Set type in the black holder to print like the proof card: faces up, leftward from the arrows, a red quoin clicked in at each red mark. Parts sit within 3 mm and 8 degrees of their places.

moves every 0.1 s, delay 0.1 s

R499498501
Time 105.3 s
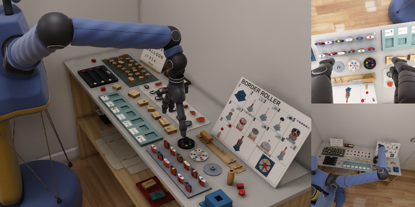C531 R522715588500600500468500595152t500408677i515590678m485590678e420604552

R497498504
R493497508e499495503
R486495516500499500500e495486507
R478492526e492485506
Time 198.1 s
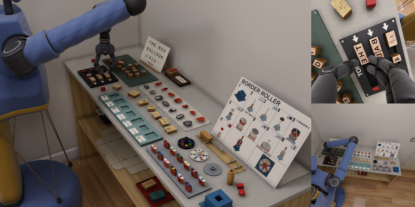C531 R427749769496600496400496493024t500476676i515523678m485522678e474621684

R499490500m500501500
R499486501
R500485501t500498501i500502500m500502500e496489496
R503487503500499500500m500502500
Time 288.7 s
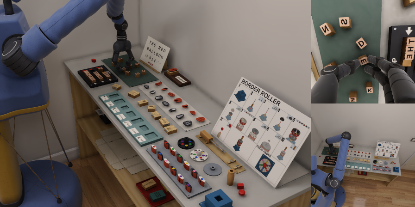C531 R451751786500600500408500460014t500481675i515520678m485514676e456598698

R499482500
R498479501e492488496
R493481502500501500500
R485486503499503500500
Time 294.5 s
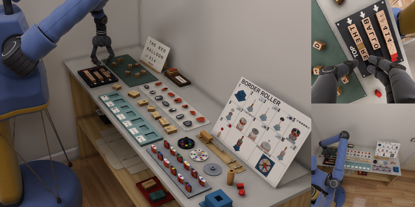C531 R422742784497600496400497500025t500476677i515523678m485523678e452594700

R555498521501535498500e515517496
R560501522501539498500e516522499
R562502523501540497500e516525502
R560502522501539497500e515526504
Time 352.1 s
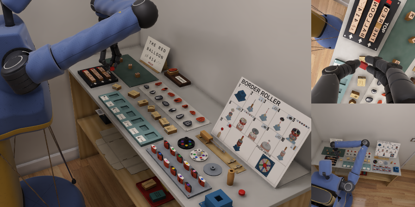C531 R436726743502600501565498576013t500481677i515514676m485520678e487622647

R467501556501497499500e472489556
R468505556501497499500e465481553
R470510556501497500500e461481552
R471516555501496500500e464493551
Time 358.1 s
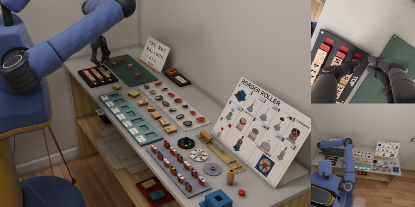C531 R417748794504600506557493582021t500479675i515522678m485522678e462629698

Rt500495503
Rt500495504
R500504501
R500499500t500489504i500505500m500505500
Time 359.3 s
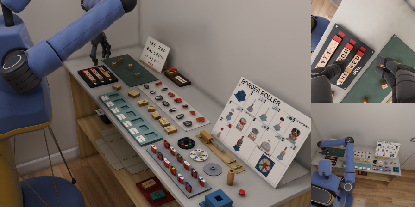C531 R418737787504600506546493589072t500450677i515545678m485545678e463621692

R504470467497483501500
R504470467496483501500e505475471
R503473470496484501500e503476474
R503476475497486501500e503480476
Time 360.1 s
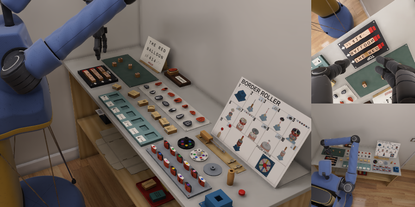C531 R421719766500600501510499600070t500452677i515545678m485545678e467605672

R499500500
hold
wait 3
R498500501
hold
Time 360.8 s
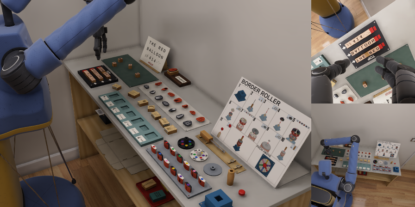C531 R421719766500600500510500599070t500452677i515545678m485545678e467605672

hold
hold
hold
hold
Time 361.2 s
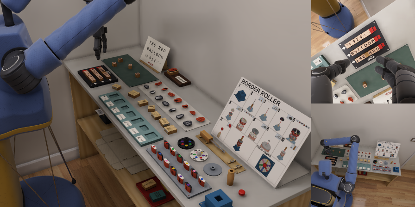C531 R421719767500600500510500599070t500452677i515545678m485545678e467605672

hold
hold
hold
hold
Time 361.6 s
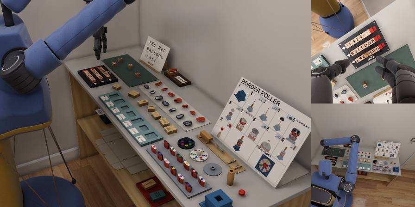C531 R421719767500600500510500599070t500452677i515545678m485545678e467605672

hold
hold
hold
hold
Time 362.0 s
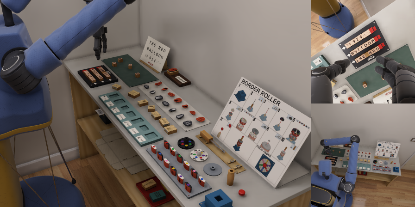C531 R421719767500600500510500599070t500452677i515545678m485545678e467605672

done
